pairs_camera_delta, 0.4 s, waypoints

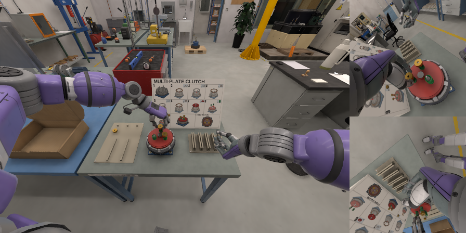R 186 91 500, -38 -38 85, -3 92 40, 14, tips 14 23 124, 24 50 125, 7 52 125, -10 43 56. L -75 49 596, -1 71 70, -100 -2 1, 18, tips 15 -30 124, 24 -63 125, 6 -63 125, -10 -44 55. Base. Head 14 45. Camera 1437, 0 -71 -70

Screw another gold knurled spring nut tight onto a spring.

R: position x=+0 y=+0 z=+0 grip=+1 thumb thumb_x=+0 thumb_y=+0 thumb_z=+0 index index_x=+0 index_y=+0 index_z=+1 middle middle_x=+0 middle_y=+0 middle_z=+0 ring ring_x=+0 ring_y=+0 ring_z=+0 | L: position x=+1 y=+0 z=-1 rotation rx=+0.2 ry=+36.9 rz=+36.3 grip=-15 thumb thumb_x=+0 thumb_y=-19 thumb_z=-6 index index_x=-2 index_y=+9 index_z=-2 middle middle_x=+0 middle_y=+9 middle_z=-4 ring ring_x=+0 ring_y=+0 ring_z=+0
